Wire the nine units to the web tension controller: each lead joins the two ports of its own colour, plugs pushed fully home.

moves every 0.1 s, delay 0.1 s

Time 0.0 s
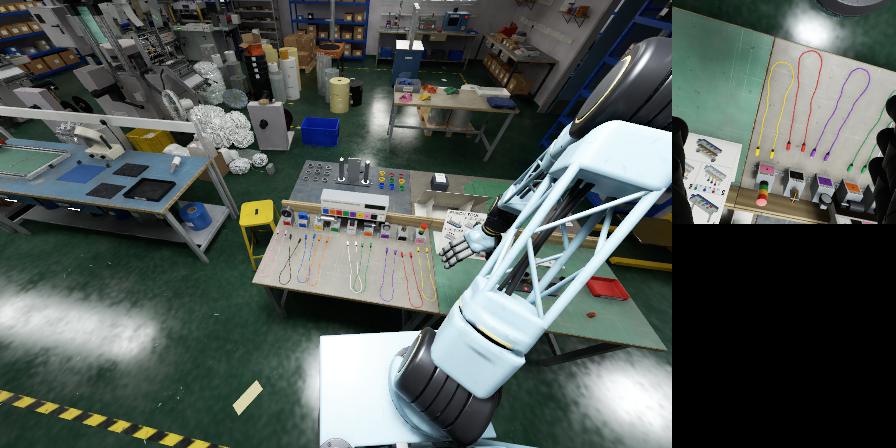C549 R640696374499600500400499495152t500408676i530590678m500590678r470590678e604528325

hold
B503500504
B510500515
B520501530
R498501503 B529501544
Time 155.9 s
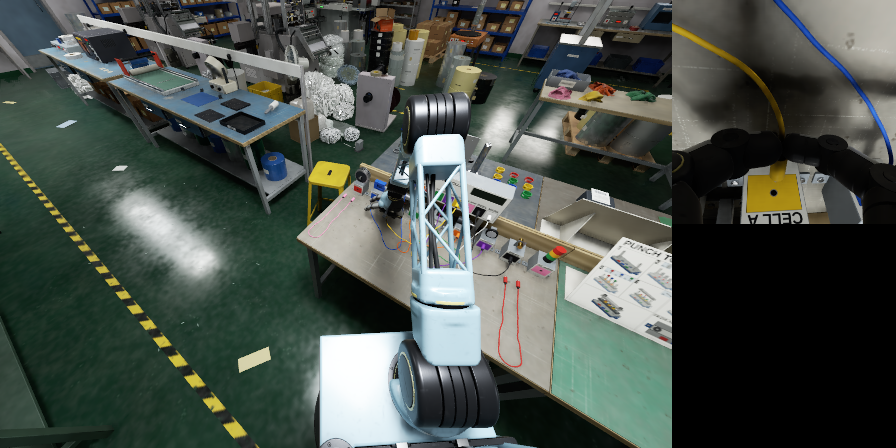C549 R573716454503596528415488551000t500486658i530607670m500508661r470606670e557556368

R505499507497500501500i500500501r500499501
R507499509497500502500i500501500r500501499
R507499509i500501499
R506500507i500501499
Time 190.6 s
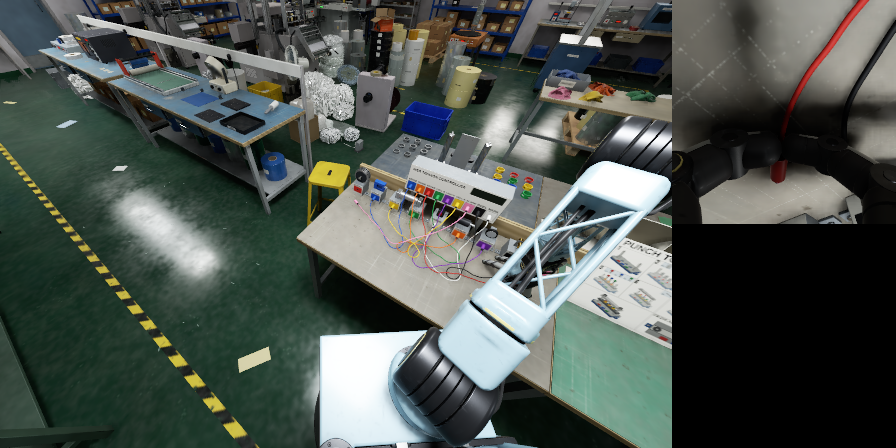C549 R691725359519598511475495597000t500486657i530618662m500508660r470617664e631553332

Rr500492505
Ri500492505r500492505
R499500499499500500500i500492505r500493504
R496493498i500492505r500493504
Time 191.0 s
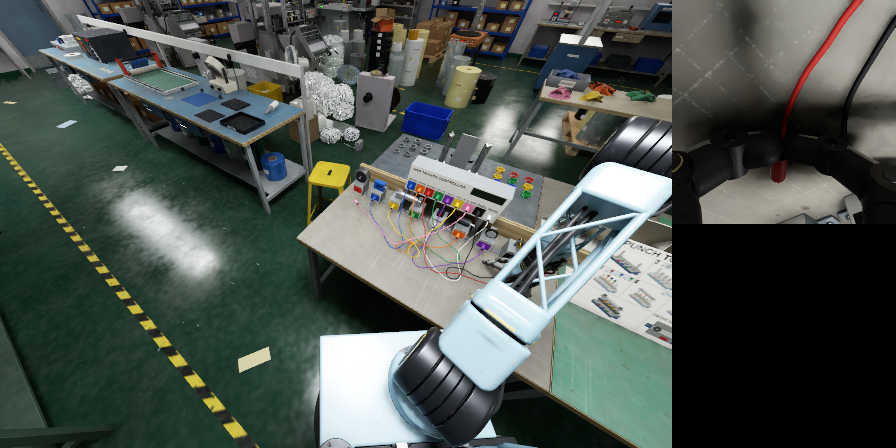C549 R691725360519598511475494597000t500486657i530616664m500508660r470606671e632553331

R492484497i500492505r500494503
R488472497499497499500i500492505r500495502
R486463499500494499500t500504498i500492505m500493496r500496502e473471493
R486455499500491500500i500493504m500494497r500496501e470466487
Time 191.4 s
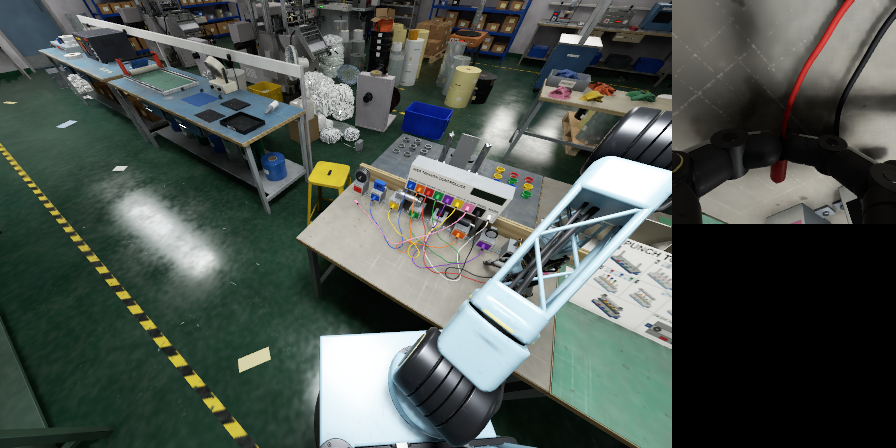C549 R688719359519598511473494596000t500486657i530607669m500508660r470599675e627547329

R485451501500489500500i500493504m500493496r500497501
R479451502500487499500t500505498i500493504m500492496
R471456502500486499500t500506497i500494503m500491495
R460467502500486500500m500490494
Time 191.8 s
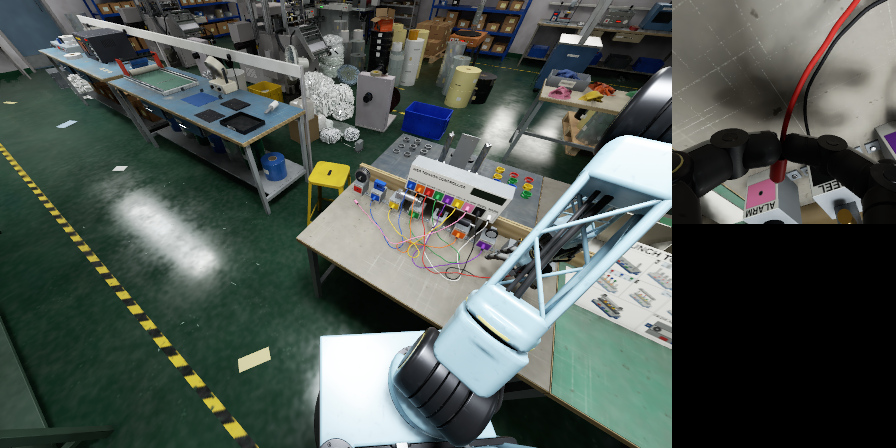C549 R681699359518597515458494591000t500486658i530599674m500508660r470595676e614532321

R453478503500486500500
R448490504500487500500
R446497504500488500500
R445501504500488500500t500505497m500491495
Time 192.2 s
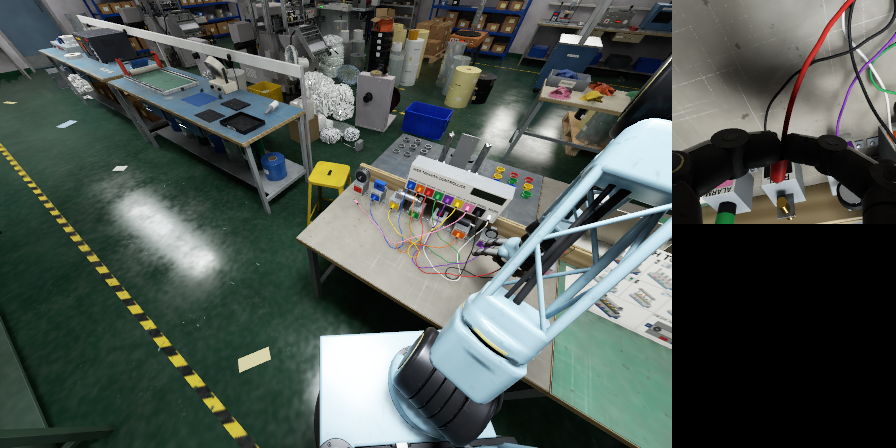C549 R659688361516597519439494579000t500486658i530595676m500508660r470595676e601520312

R445500504500488500500t500505498i500499501m500492496
R445500505500488500500t500504498m500493496r500499501
R446500507501488500500i500501500m500494497r500501500
R447501509501488500500t500503498i500503498m500495497r500503499
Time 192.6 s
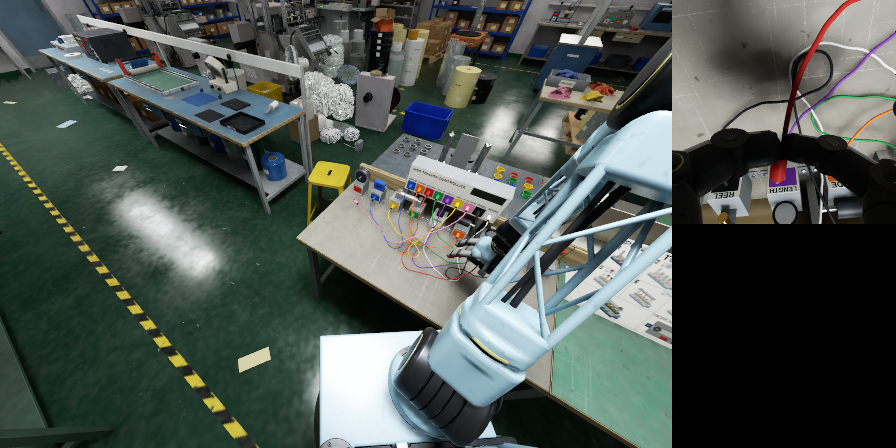C549 R638688362514597521427495569000t500486658i530595676m500508660r470595676e595517310

R447501511500488500500i500504498m500494497r500504498
R447500515500490500500i500505497m500495497r500505497
R449500518500492500500i500505498r500504498
R457500517501495500500r500503498
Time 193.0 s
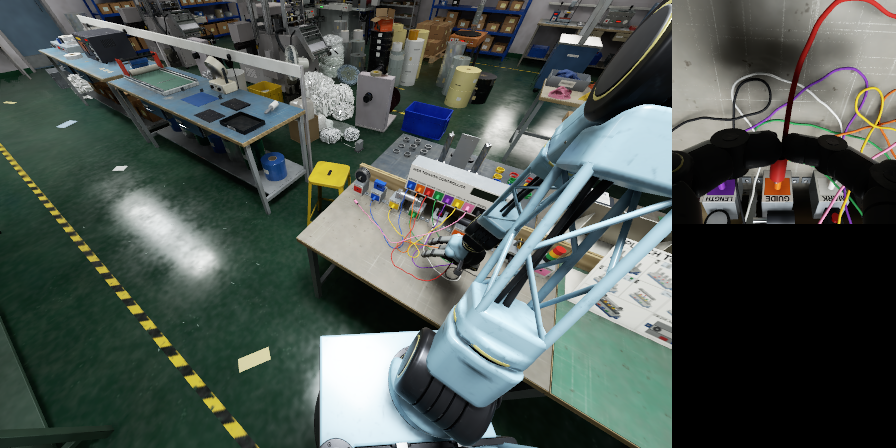C549 R616689367511596524417495556000t500486658i530598675m500508661r470598675e586515311

R464500517i500502499r500502499
R468500516
R469500517500500501500
R469500518m500494497
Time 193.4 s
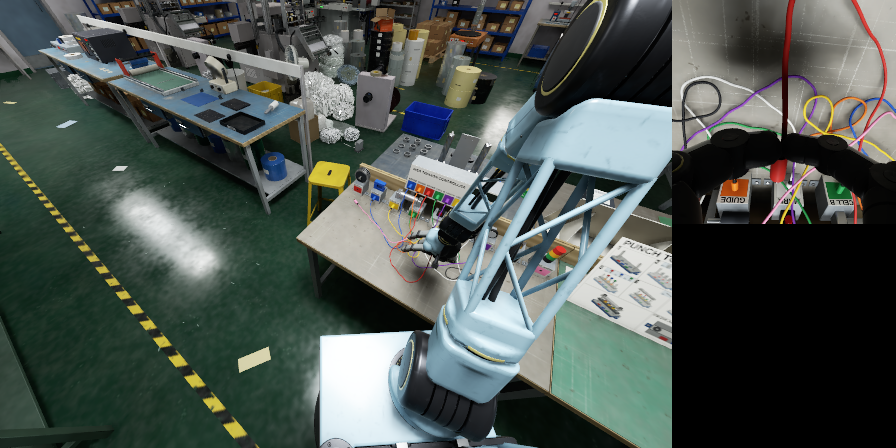C549 R597689375510596525415495552000t500486658i530602673m500508661r470602673e572515317

R470500519m500495497
R469500522e474503511
R468500524e475504511
R466499527
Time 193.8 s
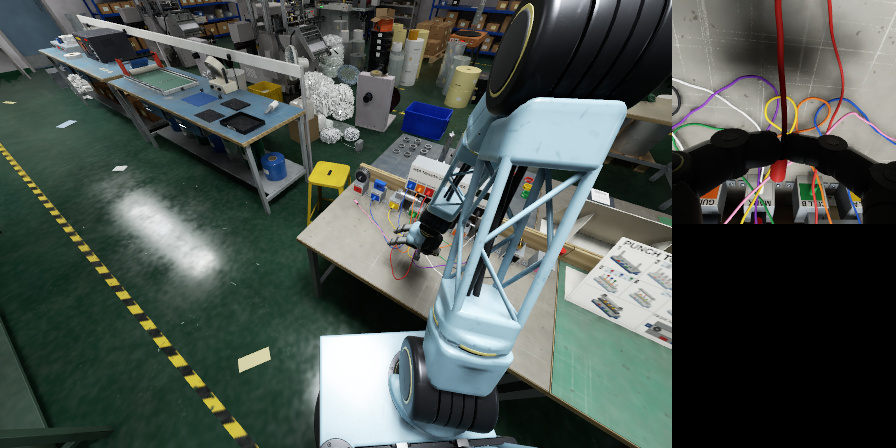C549 R586689382510596525415495552000t500486658i530602673m500508661r470602673e564515321

R460500530m500494497
R458500532e470507513
R457500533e471508512
R457500533i500499500m500495497r500499501e469509512
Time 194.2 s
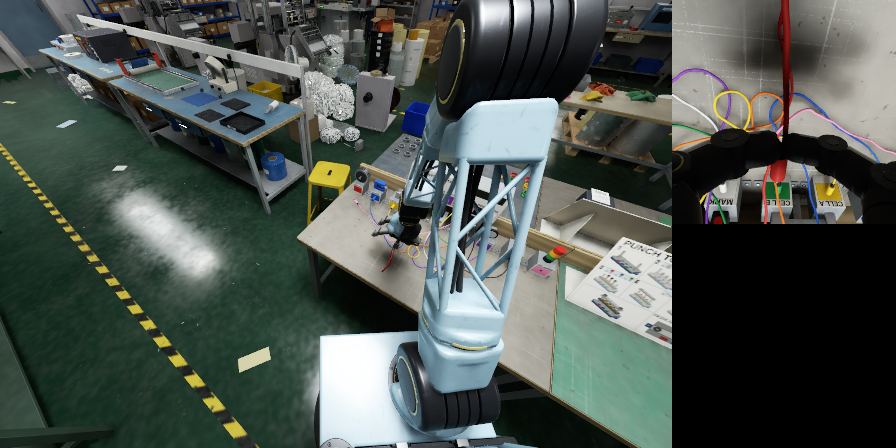C549 R570689394510596525415495552000t500486658i530602673m500508661r470602673e551518327

R456500533m500494497e467510511
R456500533t500504498i500498501m500493496r500497501e468511511
R457500533t500505498i500496502m500492496r500496502e469513510
R456500533501499501500t500505497m500491495r500496502e470513510
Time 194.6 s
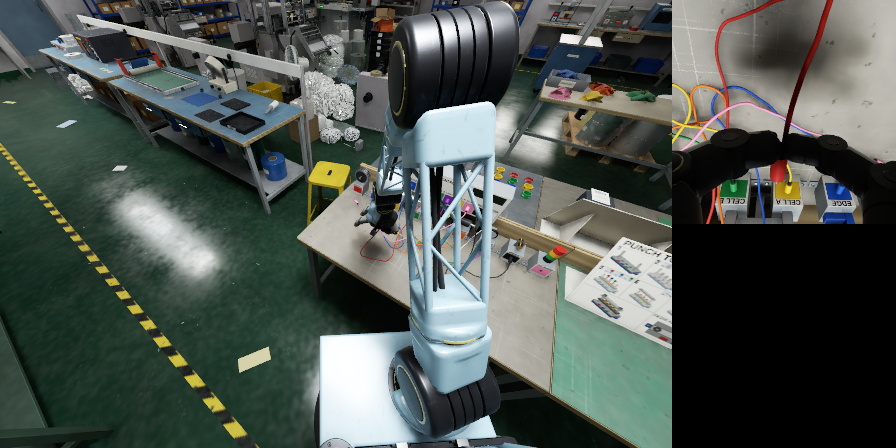C549 R552689408510596525415496552000t500486658i530601673m500508661r470601674e537523332

R457500534t500505498i500496502m500492496r500496502e471515511
R458499535t500504498i500497502m500493496e473516511
R460500537i500498501m500494497e476518513
R463499540t500503498i500502499m500495497r500502499e479519515
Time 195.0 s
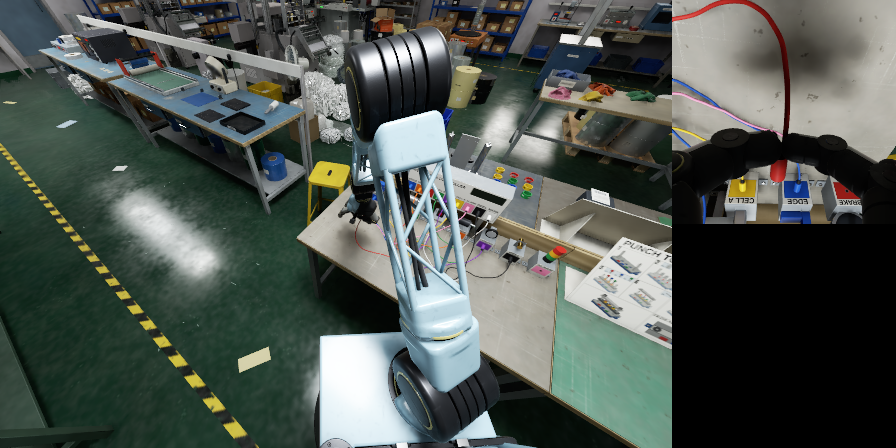C549 R533689423509596525414495552000t500486658i530596675m500508661r470596676e524529336

R467499543i500504498r500504498e482521518
R472500546i500505498m500494497r500505498e486523520
R479500549r500504498e491525524
R487500552i500502499e497527526
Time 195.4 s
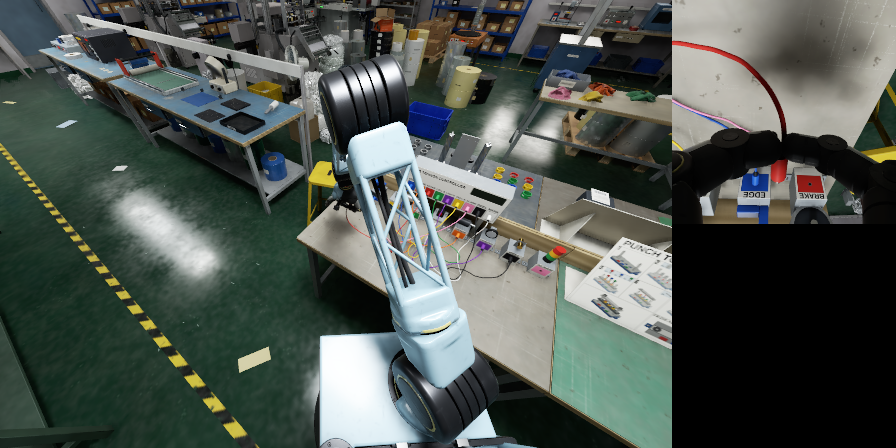C549 R519689441510596525414495552000t500486658i530599674m500508661r470599674e515538344

R497501554i500501499e503529529
R504505553i500502499r500503499e507531531
R508514550i500504498r500504498
R511526544
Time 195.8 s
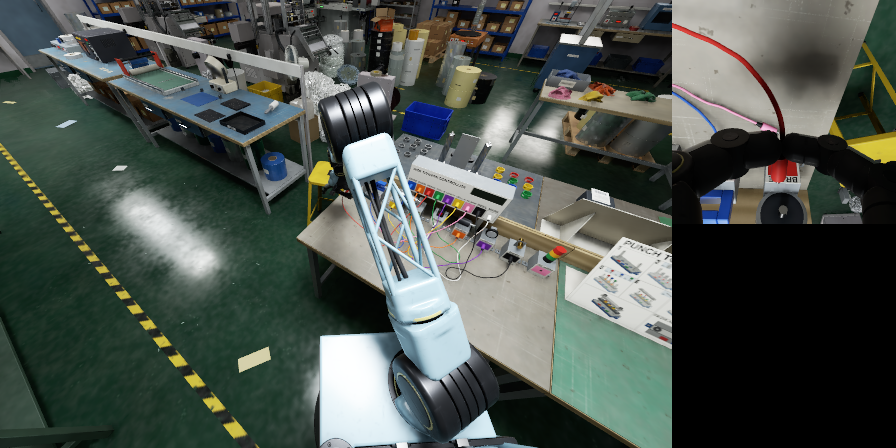C549 R516690463510596524414495552000t500486658i530601673m500508661r470602673e515551355

R513538535i500503498r500503498
R514544527i500503498r500503498
R514544522501500500500i500504498r500503498
R515540520i500504498r500503498
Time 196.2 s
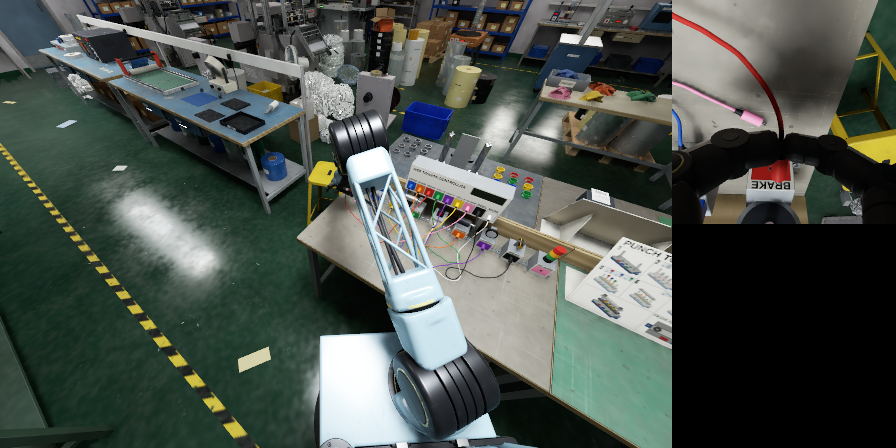C549 R521704479509597524414495552000t500486658i530606671m500508661r470606671e519568369

R514528518r500503498
R513514515i500501499
R507504508
Rr500499500
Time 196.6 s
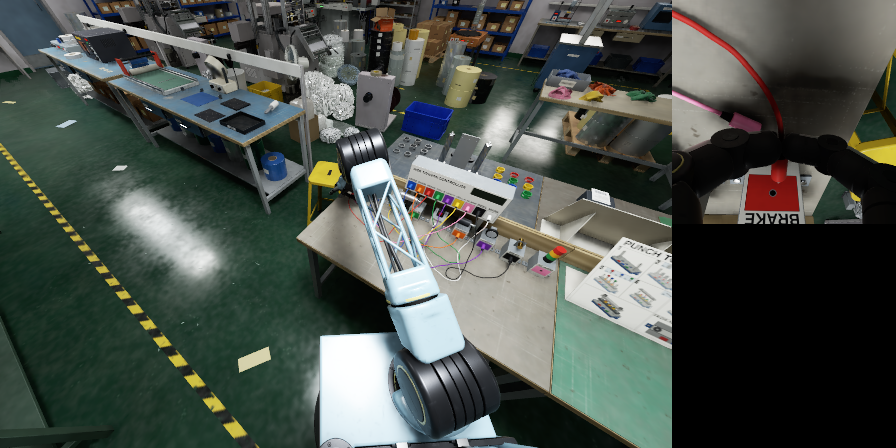C549 R526716487510597524414495552000t500486658i530609669m500508661r470609669e523581376

Ri500497502r500497502
Ri500495503r500496503
R500500501r500496503
R503500504498500502500i500498501r500498501
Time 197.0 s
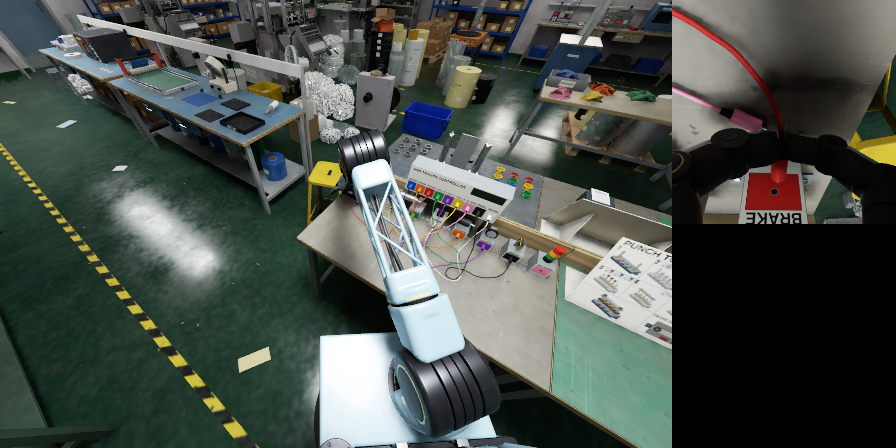C549 R527717488509596525414495552000t500486658i530607670m500508661r470607670e523581377

R506499506496500503500
R508499507i500502499r500502499
R506499507498500501500
R503499506
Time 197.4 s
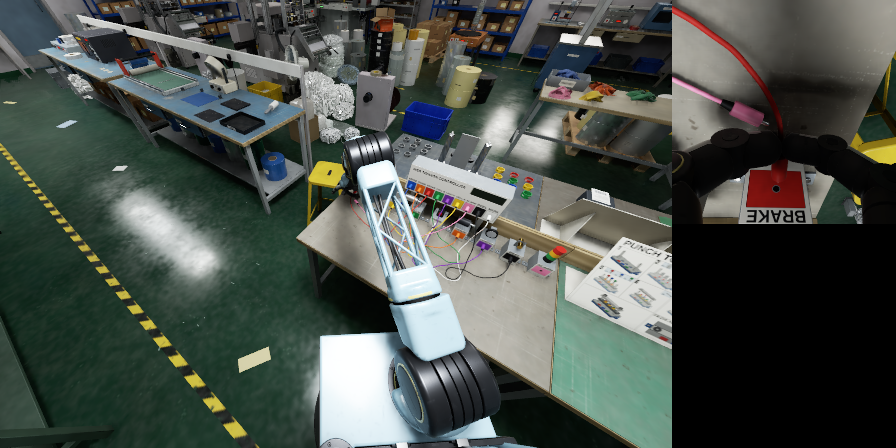C549 R529717490507597521415495552000t500486658i530606671m500508661r470606671e528584379

R505500505
R505500505
R503500505
R501499505
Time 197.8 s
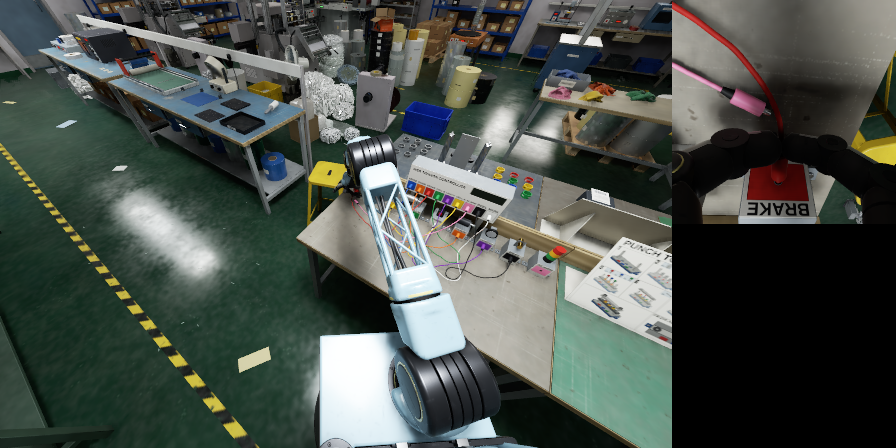C549 R531716492507598520415495552000t500486658i530607670m500508661r470607670e529586380

R501498506
R503498507t500504498m500494496r500500499
R505498508m500493496
R506497509t500506497m500492496
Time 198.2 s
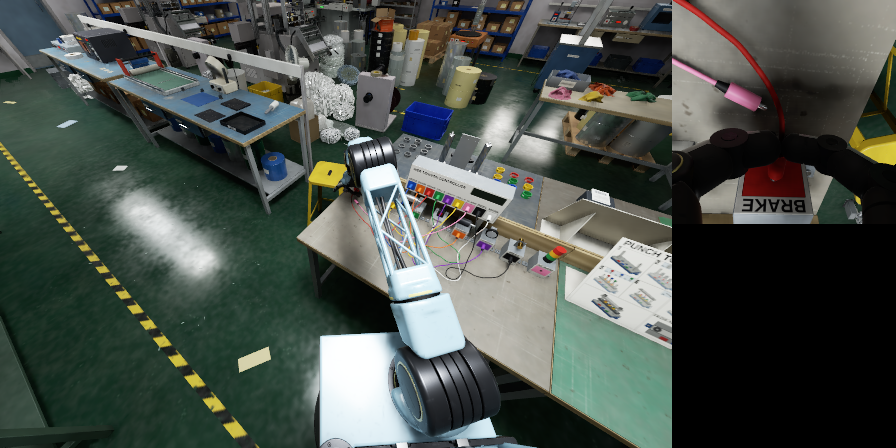C549 R531716494506598520415495552000t500485659i530607670m500508660r470607670e530588381

R506497509r500500501
Rt500507496m500491495r500500501
R505498506i500499500m500491495
Rt500508495m500490494
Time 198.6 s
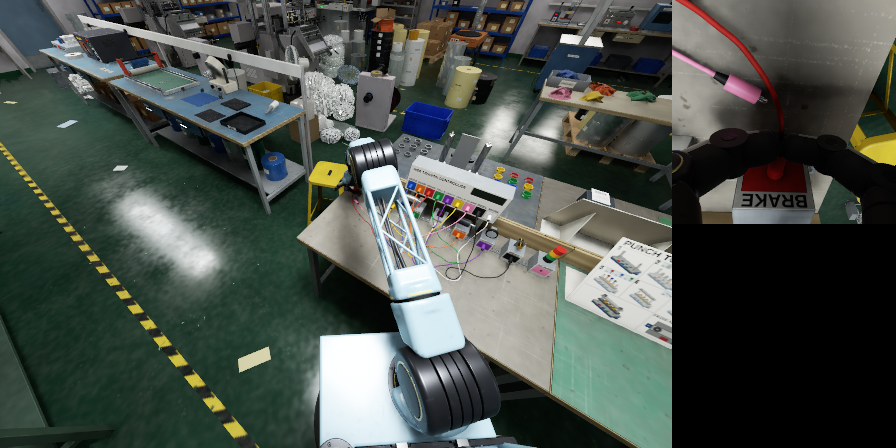C549 R532716496506598520415495552000t500485659i530607670m500507660r470607670e531590382

Ri500498501
Rt500509495i500498501m500488493r500499500
R504498505m500489493
R503498504t500505496i500505497m500494495r500505497
R501498502t500499498i500515490m500504498r500514490
R500499500t500496499i500519487m500509500r500516489
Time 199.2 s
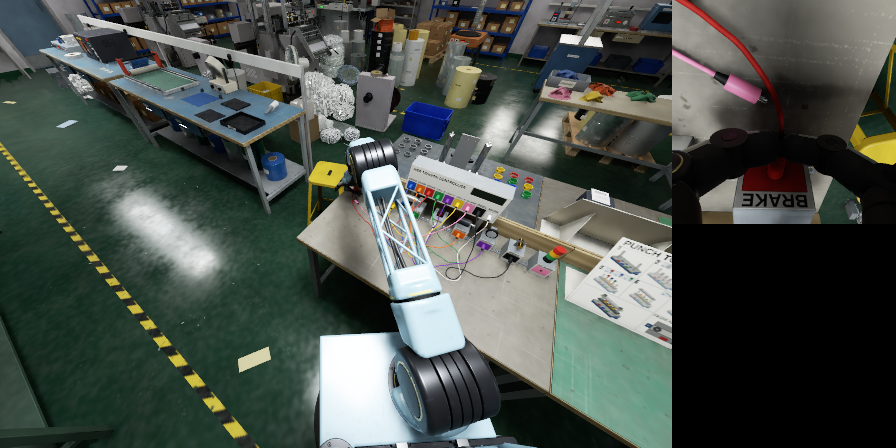C549 R532716495506598520415495552000t500485659i530605671m500508660r470607670e531589382

R500499499t500495500i500515489m500510501r500514489
Rt500495500
R500498498t500496501
R496492495t500498500m500501500r500501499
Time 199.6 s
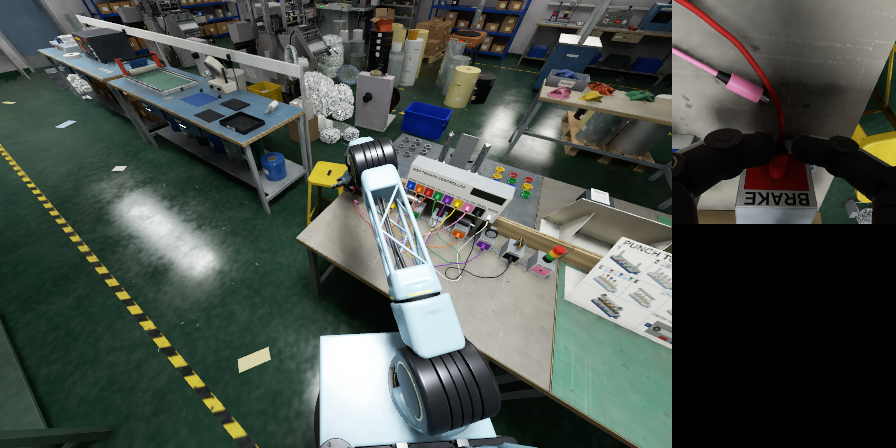C549 R532716495506598521415495552012t500481658i530624657m500517660r470624658e531588381

R494485492500498500500t500500501
R493483490500493500500t500501500
R494487487500487500500
R494487486500484500500
